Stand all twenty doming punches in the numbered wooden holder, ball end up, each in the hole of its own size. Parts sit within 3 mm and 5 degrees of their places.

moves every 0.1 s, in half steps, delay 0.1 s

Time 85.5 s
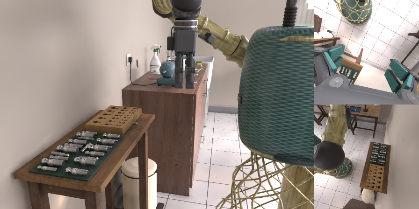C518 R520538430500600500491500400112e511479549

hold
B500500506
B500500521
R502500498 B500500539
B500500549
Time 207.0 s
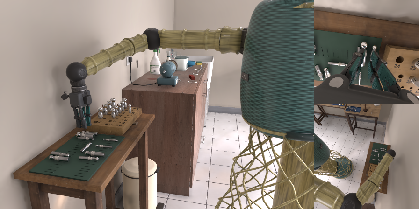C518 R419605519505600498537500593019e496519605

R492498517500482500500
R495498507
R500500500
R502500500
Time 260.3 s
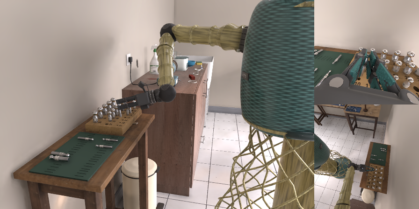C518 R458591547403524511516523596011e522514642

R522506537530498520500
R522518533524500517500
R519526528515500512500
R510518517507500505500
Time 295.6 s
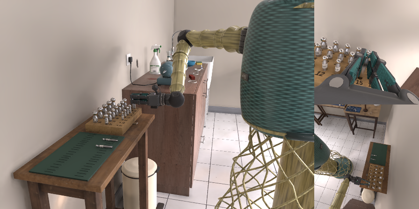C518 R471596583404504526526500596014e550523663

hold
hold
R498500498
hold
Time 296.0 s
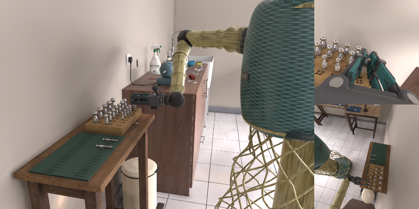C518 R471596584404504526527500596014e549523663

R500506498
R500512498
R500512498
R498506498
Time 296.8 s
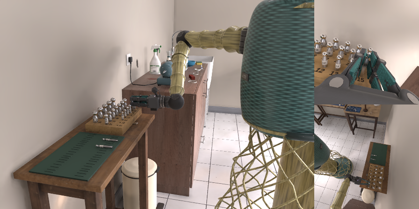C518 R471599583404504527527500596014e547524662

R500530498
R502526500
R502514500
hold
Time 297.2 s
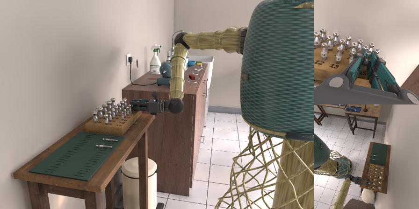C518 R471605583404504526526500596014e544527660

R500500498
hold
R500500498500500500510
R500500498500500500508
hold
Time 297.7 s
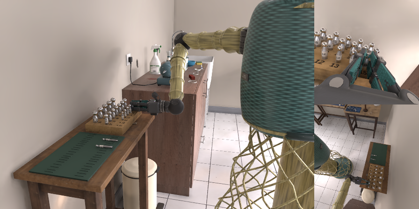C518 R471605583404504527527500596019e544527660

hold
R504496498
R519488494
R534478486498498498500
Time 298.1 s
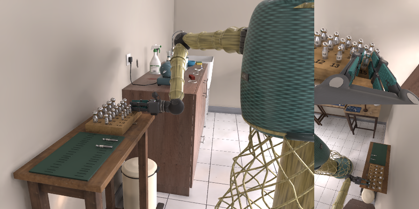C518 R472605583404504527527500596022e544527660

R542470469497498490500
R536466448496500479500
R508472432493500471500
R479482423492500465500
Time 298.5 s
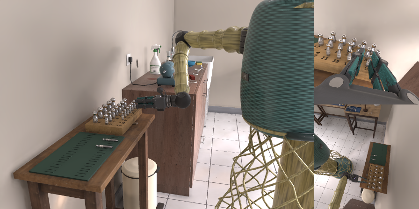C518 R479599575405516525526500597022e546525661

R463488421492500463500
R463490419490500463500
R465488421490500463500
R463488421490500461500
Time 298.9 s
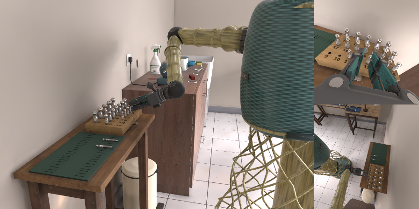C518 R472596558413542524526499597022e533519652

R461490421490500461500
R461490421490498463500
R461490421490498463500
R461490421490498463500
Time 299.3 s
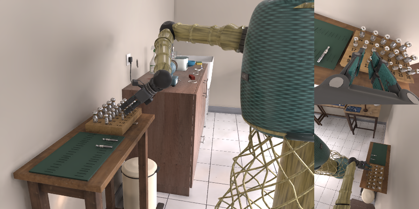C518 R464594541428567519525498597022e521510641

R463492423490498463500e456478445
R463492423490498463500e458484445
R461494423488498462500e458488443
R461496423488500462500e457492437
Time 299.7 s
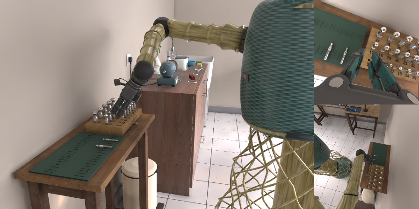C518 R456593524450585514523498597022e511505628

R461502423490500463500e457502437
R463506423490498463500
R462512425490498463500
R462520425490498465500
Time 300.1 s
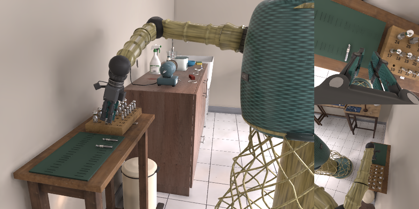C518 R447593507476597507522498598022e501505614

R464536427490498467500
R467550434490500469500
R479560453493500477500
R489556477497498490500e487548470
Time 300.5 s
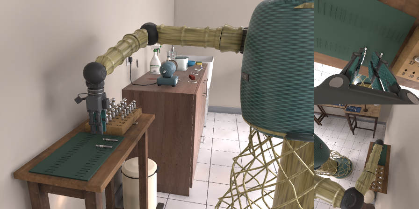C518 R440602492502600500521499598022e493512597

R499534494e497528494
hold
hold
hold
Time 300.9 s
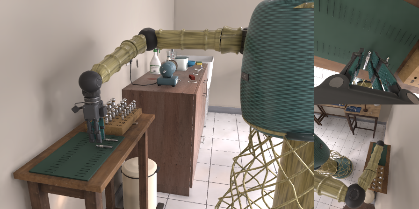C518 R440608490504600500520499598022e491519592

R501516506498502500495
R503530512
R503534512
R501530506
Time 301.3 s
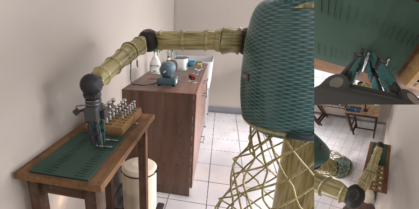C518 R440612492504600499521500598017e491520594

R502522502
R500512500
R500504500
hold
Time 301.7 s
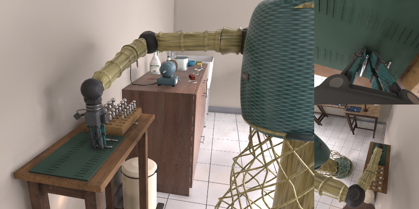C518 R440617492504600499521500598017e491523594

hold
R500500500500500500483
hold
R500500498
hold
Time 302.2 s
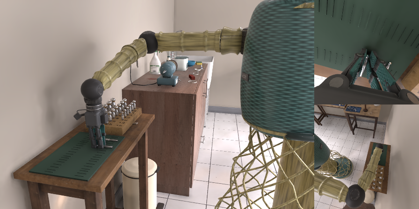C518 R440617492504600499521500598009e491523594

R500490498
R500470498
R502452502501500510500
R505442511503500525500
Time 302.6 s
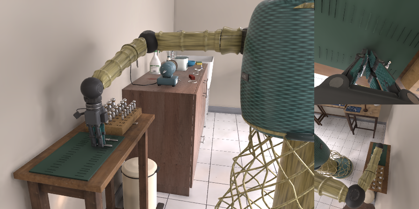C518 R440614492504600499521500598009e491521594

R508446519504498533500
R509458525506498533500e518462538
R511468529506498535500e519472541
R514474534506498535500
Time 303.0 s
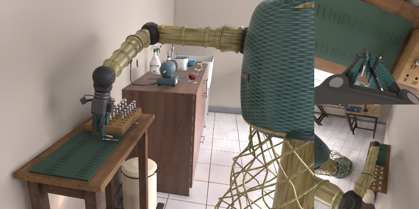C518 R441603496482598501520502598009e494512601

R518478536504498535500
R516480538506498535500
R518484538506498535500
R518486538506498535500
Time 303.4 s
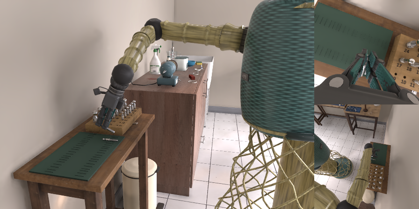C518 R444598504456590504517504598009e499507610

R517488540506498535500
R517488540508500535500
R518490538508500535500
R518492538508500537500
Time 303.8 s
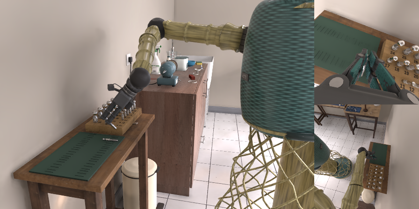C518 R448595513434575507515504599009e504506618

R517492540506498537500
R517492542506498537500
R517494540508500537500
R518494538508500537500
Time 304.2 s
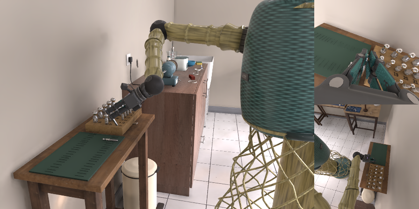C518 R451593522416554509513504599009e507510624

R520496539508500535500
R519498542508502537500
R519500542508502537500
R519504542508500535500
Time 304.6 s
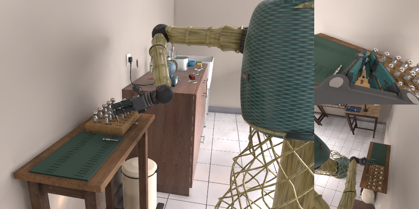C518 R456591530405529511512503599009e510515628

R517512540508500531500
R516526534505502525500
R510528521504502515500
R505516511
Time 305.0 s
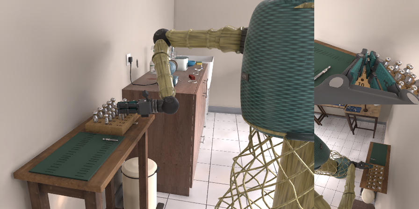C518 R459594539401506512512501599009e511522630

hold
hold
hold
hold
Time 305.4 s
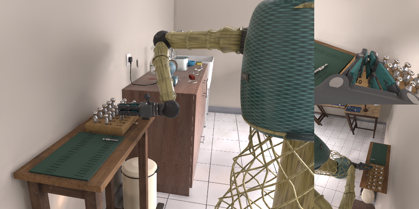C518 R460596540401504512512500599009e511523630

R498500498
R498500498
hold
R498500500
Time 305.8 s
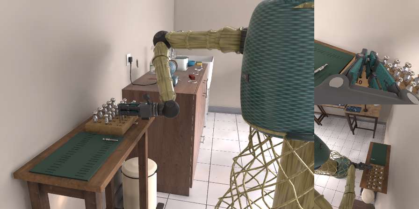C518 R460596540401504513513500599009e511523630

hold
R500498500
hold
R502506498
R502514498500500502500
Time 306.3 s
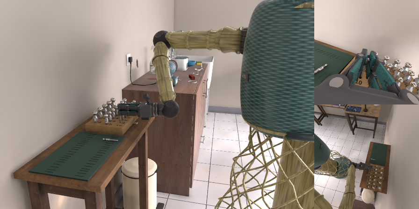C518 R460596540401504513513500599009e511523630

R500512498
R500508500
hold
hold
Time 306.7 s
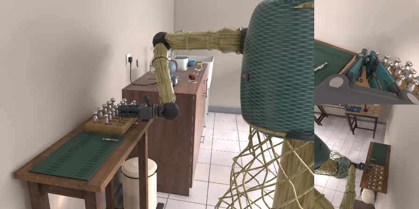C518 R460598540401503513513500599009e511525629

R498500498
R498500498500500500500
hold
R500514500
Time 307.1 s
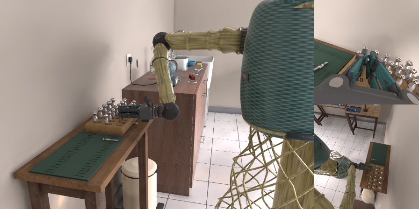C518 R460599540401503513513500599009e511525629

R500526500
R500530500
R500526498
R500516500
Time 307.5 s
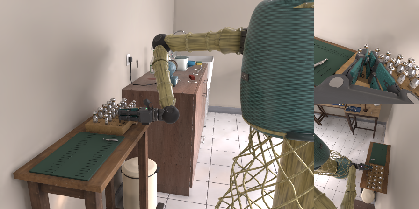C518 R460603540401503513513501599009e510528628

hold
hold
hold
hold
R500500498500500500510
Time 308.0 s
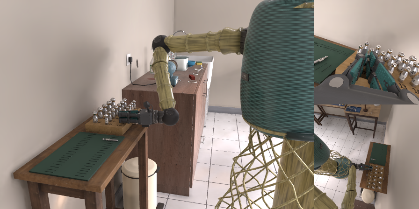C518 R460605540401503512513501599009e510529627

R500500498500500500507
R500500500
hold
R504498500
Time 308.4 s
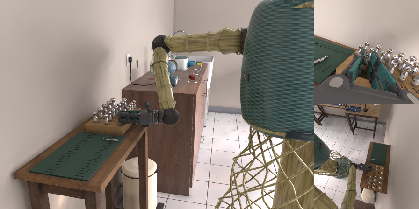C518 R460605540401503513513501599016e510529627

R518490498
R533480494500500496500
R543476491496500483500
R543476491493500473500
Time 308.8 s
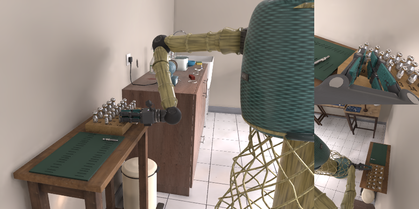C518 R463603540401505512512500599016e510529628

R528484483492500467500
R505492476492500465500
R487498470494500463500
R479500471494502463500
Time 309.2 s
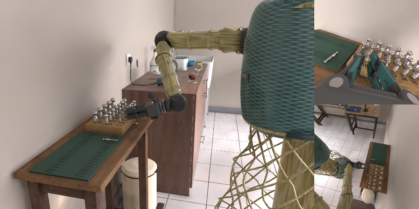C518 R469600537405528511513503599016e513523633

R477502471492502463500
R477504471492502465500
R477504471492500463500
R475504471492500463500
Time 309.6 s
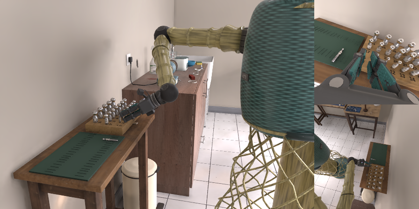C518 R464601530416553511515504599016e512516631

R475502471492502465500
R475504471492502465500
R475504473492502463500
R475504473492502463500
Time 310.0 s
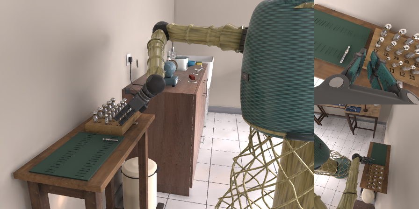C518 R459602524433574508517505598016e510510628

R475504473494502465500
R475504473494502465500
R475504473494502463500
R475504473494502463500
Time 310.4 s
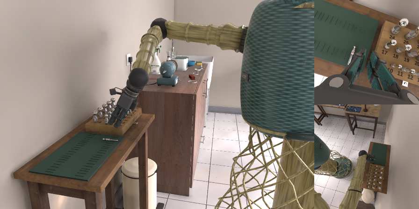C518 R454603518455589505520504598016e507506623

R477506473494502465500
R477508473494504465500
R475508471494504463500
R475510473494504465500
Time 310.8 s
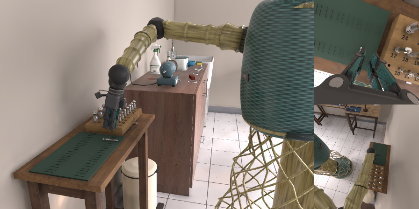C518 R449605512481598502523502597016e502506615

R477516475497502473500
R481522476498500482500
R488514484
R495504493498500498500
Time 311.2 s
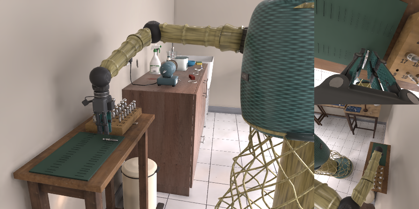C518 R444608507503600499525500597016e497511606

hold
hold
hold
hold
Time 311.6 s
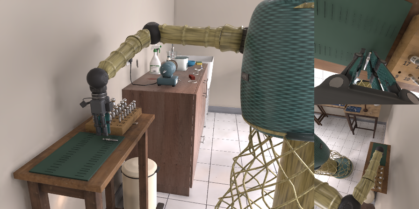C518 R443609506504600499525500597016e496512605

R503514506502502500500
R504528515
R505534513
R503528508
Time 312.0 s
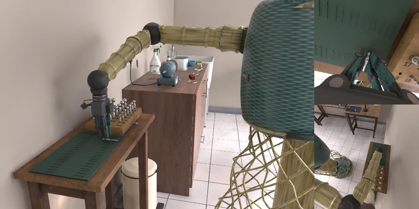C518 R443612507504600499526499597016e496513606

R502520502
R500512500
R500506498
hold
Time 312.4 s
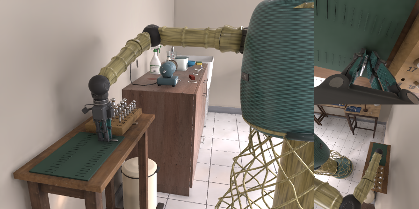C518 R444617508504600499525499597016e496515606

hold
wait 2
R502500498
R502500496
Re500506500
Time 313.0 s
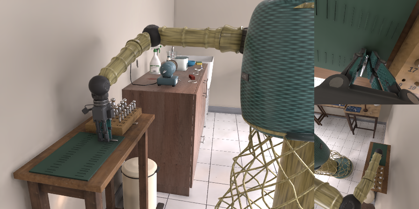C518 R444617508504600499526500597016e496515606

hold
hold
hold
R502500500500500500484
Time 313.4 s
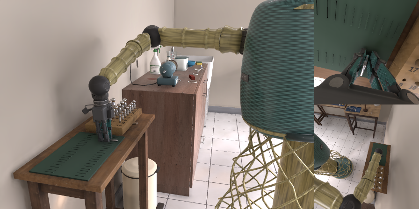C518 R444617508504600499525500597016e496516606

hold
hold
hold
R500490500
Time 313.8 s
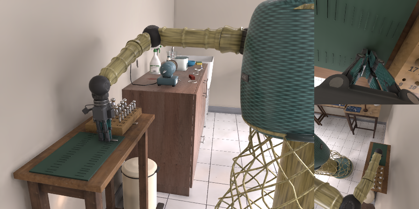C518 R444617508504600499526500597008e496516606

R500472500500500504500
R500458500501498512500
R500456500501496524500
R500460502500494532500
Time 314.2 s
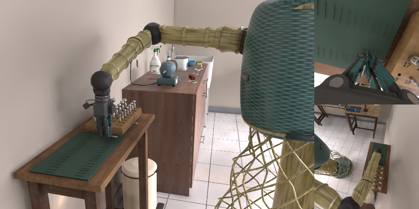C518 R444611508498600499525501597008e497512608

R502466504500494536500
R503468508500494536500e519482530
R507472511502494536500
R509476513502494534500
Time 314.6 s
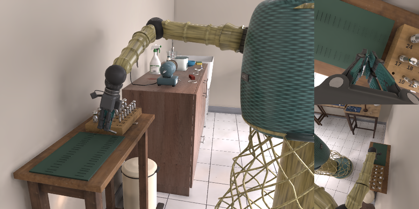C518 R444603510471596499519507598008e501506614

R510478515502494534500
R512476519502494536500
R514480522502494536500
R514482520504494537500
